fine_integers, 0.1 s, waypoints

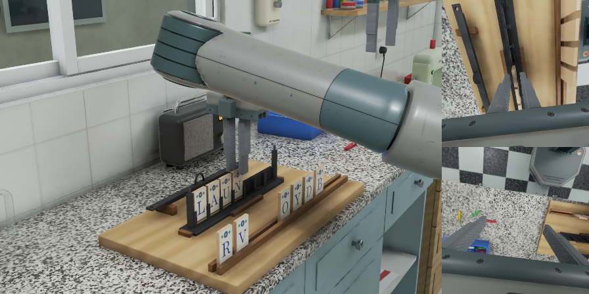R 451 -401 338, 0 0 -100, 0 100 0, 128. L 592 59 114, 0 0 -100, -100 1 0, 22. Base. Camera -55 1019 531, 56 -77 -30, -82 -58 -2
45078,-40101,33830,-2,-31388,-25,12800,59161,5948,11430,22091,-22331,-1,2177,0,0,0

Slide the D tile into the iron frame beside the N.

45046,-40136,33832,-3,-31402,-14,12800,48795,-180,14430,22152,-22293,-103,2177,16,85,4
